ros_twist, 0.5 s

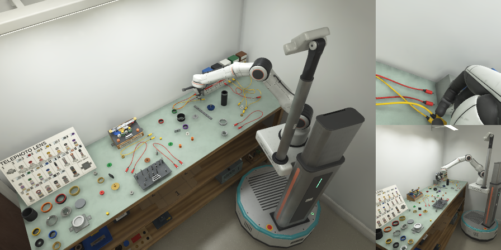R 648 428 914, 6 -14 -99, 99 -12 8, 0, tips 25 53 154, 26 79 157, 9 64 91, -14 60 81, -31 59 73. Base. Camera -757 816 2110, 68 -14 -72, -27 -96 -7

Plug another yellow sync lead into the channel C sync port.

twist: {linear: {x: 0.023, y: 0.126, z: 0.234}, angular: {x: 0.29, y: -0.27, z: 0.08}}
gripper: {position: 0.000}
thumb: {thumb_x: 0.000, thumb_y: 0.000, thumb_z: 0.000}
index: {index_x: 0.000, index_y: 0.000, index_z: 0.000}
middle: {middle_x: 0.000, middle_y: -0.001, middle_z: -0.002}
ring: {ring_x: -0.001, ring_y: 0.001, ring_z: -0.002}
little: {little_x: 0.000, little_y: 0.000, little_z: 0.000}
cmd_vel: {linear: {x: 0.000, y: 0.000}, angular: {z: 0.000}}
